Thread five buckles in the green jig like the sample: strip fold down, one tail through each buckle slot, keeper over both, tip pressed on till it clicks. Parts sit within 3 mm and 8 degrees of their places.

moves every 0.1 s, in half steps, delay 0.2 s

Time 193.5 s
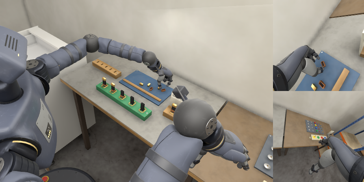C541 R552615322500600500598500522096t515488623i521606624m504606625r487607622l472604602e481607265 L546687480500600500407500463016t515475624i515431625m506457574r490460566l479461560e446631495

L500522500500498500500
hold
L500502500
hold
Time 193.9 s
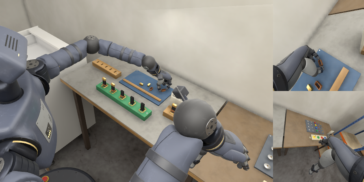C541 R552615322500600500598500522096t515488623i521606624m504606625r487607622l472604602e481607265 L546693480500600499407500462016t515475624i515431625m506457574r490460566l479461560e447632495

hold
Lt500497500i500503500
Lt500496500i500504500
Lt500496500
Lt500496500i500505500
Li500505500
Lt500501500i500501500
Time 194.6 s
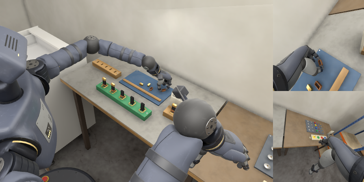C541 R552615322500600500598500522096t515488623i521606624m504606625r487607622l472604602e481607265 L546693480500600500408500462011t515472624i515434625m506457574r490460566l479461560e447633495

Lt500497499i501505498m500500499r500500499l500500499
Lt500492498i501509497m500500497r500500497l500500497
L500498500t501488497i502511497
L500482500i501509498m500500497r500500497l501500497
L498460499500502500500m500500497r500500497l501499498
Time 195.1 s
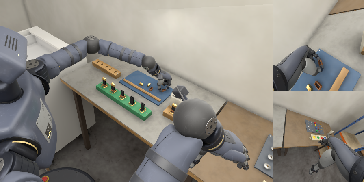C541 R552615322500600500598500522096t515488623i521606624m504606625r487607622l472604602e481607265 L546693480500600499408500462010t515471624i515436625m506457573r490460565l479461559e447633495

L486430491500510500500i501509497m500500497l501499498
L471408479500520500500m500500497r500500497l500500498
L442416458500540500500m500500497l500500498e450464529
L415440439500558500500m500500497r500499497l500500498
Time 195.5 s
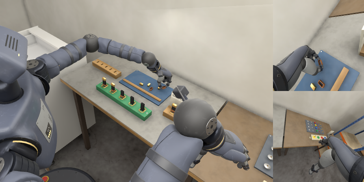C541 R552615322500600500598500522096t515488623i521606624m504606625r487607622l472604602e481607265 L545685479500600499406500465008t515470624i515436625m507456569r490460562l479460555e445630496

L402466431500568500500
L398480425500572500500m500500497r500499497l500499498
L397488424499572502500
L397490424499572502500
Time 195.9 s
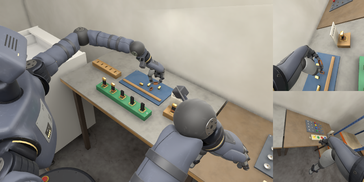C541 R552615322500600500598500522096t515488623i521606624m504606625r487607622l472604602e481607265 L530671468501600500400501501008t515470624i515436625m507456566r490459559l479460553e432625503

L407494430499566502500m500499499r500499499l500499499
L421502441499556502500e470504509
L447512460499538502500e479502506
L472518480499522502500
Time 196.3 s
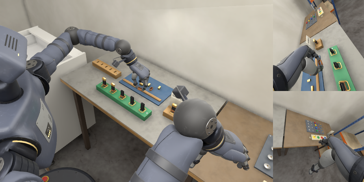C541 R552615322500600500598500522096t515488623i521606624m504606625r487607622l472604602e481607265 L509669453501600501413500550008t515470624i515436625m507456563r490459557l478459551e420627507

L489514491
L497506497
hold
hold
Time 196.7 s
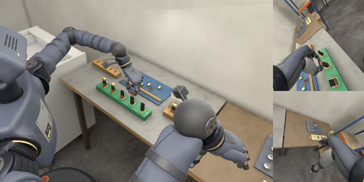C541 R552615322500600500598500522096t515488623i521606624m504606625r487607622l472604602e481607265 L501671447500600500424500565008t515470624i515436625m507455563r490458556l478458551e418628508

hold
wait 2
L500510500
L500518500
L499518502
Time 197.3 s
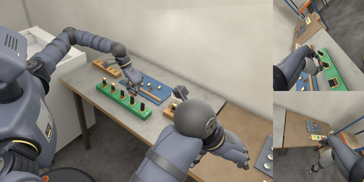C541 R552615322500600500598500522096t515488623i521606624m504606625r487607622l472604602e481607265 L501672447500600500424500565008t515470624i515436625m507455563r490458556l478458551e418628508

L499512502
L500512500500502500500
L500512500
L500516500
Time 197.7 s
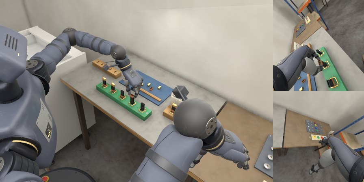C541 R552615322500600500598500522096t515488623i521606624m504606625r487607622l472604602e481607265 L501675447500600500424500565008t515470624i515436625m507455563r490458556l478458551e418629508

L500520500
L500526500
L500530500
L500530500
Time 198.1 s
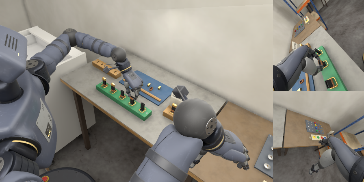C541 R552615322500600500598500522096t515488623i521606624m504606625r487607622l472604602e481607265 L501679447500600500425500566008t515470624i515436625m507455563r490458556l478458551e418630508

L500524500
L500518500
L500512500
L500506500
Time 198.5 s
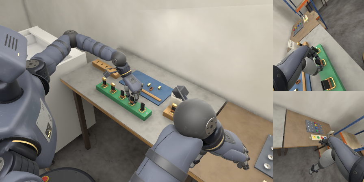C541 R552615322500600500598500522096t515488623i521606624m504606625r487607622l472604602e481607265 L501685447500600500425500566008t515470624i515436625m507455563r490458556l478458551e418632508

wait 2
Lt501492498i501507498r500499500
Lt500497500i500502500
Lt500501500i500499500r500501500
Lt500502500i500498500r500501500
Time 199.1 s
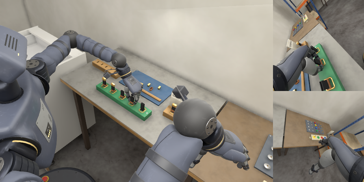C541 R552615322500600500598500522096t515488623i521606624m504606625r487607622l472604602e481607265 L501686447500600500425500566009t515470624i515436625m507455563r490458556l478458551e418633508

Lt500503500i500498500
hold
Li500499500
Lt500502500i500499500m500501505r500502502l500501501
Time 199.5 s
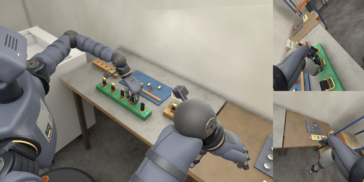C541 R552615322500600500598500522096t515488623i521606624m504606625r487607622l472604602e481607265 L501686447500600500425500566012t515472624i515434625m507455563r490458556l478458551e418633508

Lt500502500i500498500m500502507r500501506l501502505
Lm500502507l500502504
L500498500r500500504l501502504
L500486500t500501500m500500502r500500502l500501504
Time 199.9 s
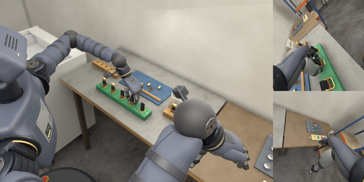C541 R552615322500600500598500522096t515488623i521606624m504606625r487607622l472604602e481607265 L501686447500600500425500566014t515474624i515432625m507457567r490460559l478459552e418633508

L500468500m500500502r500500502
L500444500r500500502
L502430501500496500500m499500502r500500502l501500502e497474500
L510442513500480500500m499499502r500500502
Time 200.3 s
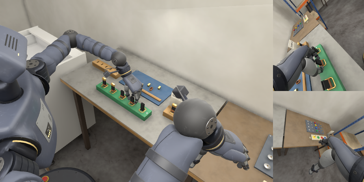C541 R552615322500600500598500522096t515488623i521606624m504606625r487607622l472604602e481607265 L501683447500600500425500566016t515475624i515431625m507458571r490460563l478461558e418632508

L521466528500462500500
L530486540499446502500m500499501
L536494545500438500500m500499501
L537500546500434500500
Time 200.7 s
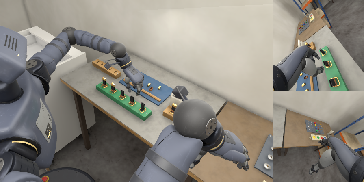C541 R552615322500600500598500522096t515488623i521606624m504606625r487607622l472604602e481607265 L503672450500600500416500555016t515475624i515431625m506457573r490460566l479461560e417628508

L537500546500434500500
L536500547500434500500e525486492
L536500547500432500500e532486490
L537500546501432498500
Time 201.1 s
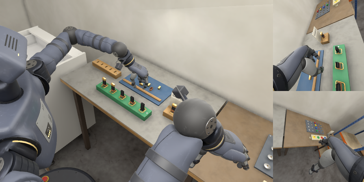C541 R552615322500600500598500522096t515488623i521606624m504606625r487607622l472604602e481607265 L511671460500600499401500511016t515475624i515431625m506457574r490460566l479461560e420627507

L536502545502434501500
L536502547502434501500
L537502546500434500500
L536510545501436498500e555494473
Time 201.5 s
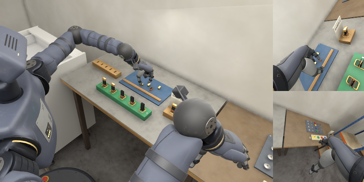C541 R552615322500600500598500522096t515488623i521606624m504606625r487607622l472604602e481607265 L519671470500600499407499462016t515476624i515431625m506457574r490460566l479461560e427625505

L533522542503440500500e554496472
L525544533502452501500
L516560521500468500500
L507556511500484500500
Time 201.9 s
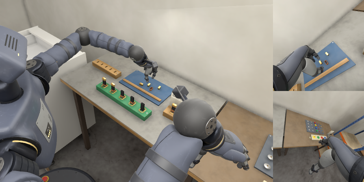C541 R552615322500600500598500522096t515488623i521606624m504606625r487607622l472604602e481607265 L526673479500600500434500425016t515476624i515431625m506457574r490460566l479461560e438624500

L502536504
L498516499
hold
hold
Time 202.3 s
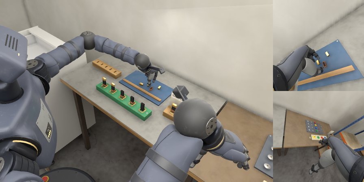C541 R552615322500600500598500522096t515488623i521606624m504606625r487607622l472604602e481607265 L529684482500600499447499415016t515476624i515431625m506457574r490460566l479461560e443628497

hold
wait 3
L502508501
L503518500
L501530498501502498500
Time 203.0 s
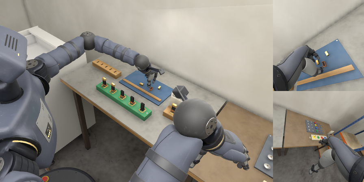C541 R552615322500600500598500522096t515488623i521606624m504606625r487607622l472604602e481607265 L528685482500600500446499416016t515476624i515431625m506457574r490460566l479461560e442629497

L500536500
L499532502
L500520500
L500508500
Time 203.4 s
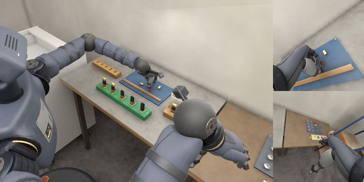C541 R552615322500600500598500522096t515488623i521606624m504606625r487607622l472604602e481607265 L529690482500600500446500416016t515476624i515431625m506457574r490460566l479461560e443631497

hold
hold
Lt500496500i500503500
Li500504500
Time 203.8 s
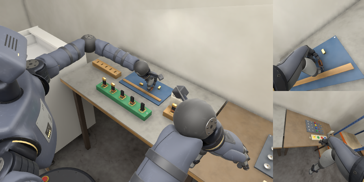C541 R552615322500600500598500522096t515488623i521606624m504606625r487607622l472604602e481607265 L529693482501600500446500416016t515476624i515431625m506457574r490460566l479461560e443632497

Lt500496500i500504500
Lt500496500i500505500
Lt500496500i500505500
Lt500501500i500501500
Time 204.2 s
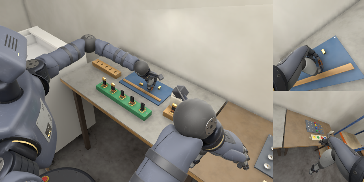C541 R552615322500600500598500522096t515488623i521606624m504606625r487607622l472604602e481607265 L529693482501600500446500416011t515472624i515434626m506457574r490460566l479461560e443632497

Lt500497499i500505499m500500499l500500499
Lt501492498i501509497m500500497r500500497l500500498
L500500500t501489497i501511497l501500497
L500486500t501489497i502510497m500500497
Re498500499 L500466500t501488497i502510497m500500497r500500497l501500497e499480502
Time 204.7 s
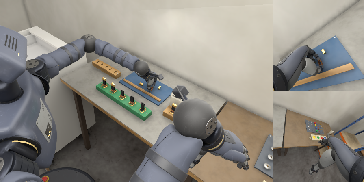C541 R552615322500600500598500522096t515488623i521606624m504606625r487607622l472604602e481607265 L529693482500600500446500416009t515471624i515436625m506456572r490460564l479461558e443632497

L498434493500506500500t501489497m500500497e492464504
L494412485500516500500m500500497r499500497l500500497
L491418467500534500500m500500497r499500497
L485440452500550500500
